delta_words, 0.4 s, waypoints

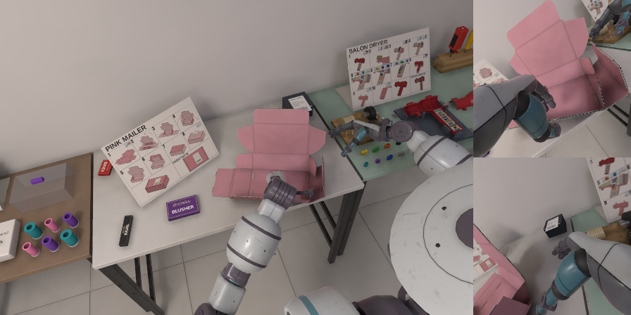R 315 1070 936, -83 52 -21, -15 15 98, 114, tips 21 -9 153, 30 125 155, 6 125 154. L 45 1089 705, 2 100 7, 16 6 -98, 40, tips 21 -27 153, 30 -88 155, 6 -89 154. Base. Camera 2029, -8 77 64, 99 11 0

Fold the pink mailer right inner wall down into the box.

R right 0 tipaway 0t500500500i500500500m500500500 L left 31 up 14 near 17 tipaway 15 cw 19 tipleft 1t500500500i500500500m500500500 B500500500
